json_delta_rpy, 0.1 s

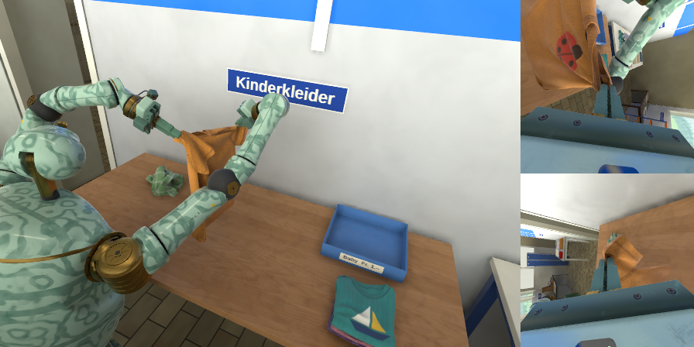R 678 -222 1271, 34 77 -54, 32 -64 -70, 2. L 413 -155 1305, 24 -84 -49, -35 -55 76, 3. Base. Camera -220 -704 1665, 79 34 -51, 43 -90 6

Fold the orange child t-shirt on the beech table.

{"right": {"position": {"x": 0.0, "y": 0.8, "z": 0.1}, "grip": 0.00}, "left": {"position": {"x": 2.0, "y": -41.5, "z": -11.8}, "grip": 0.00}}
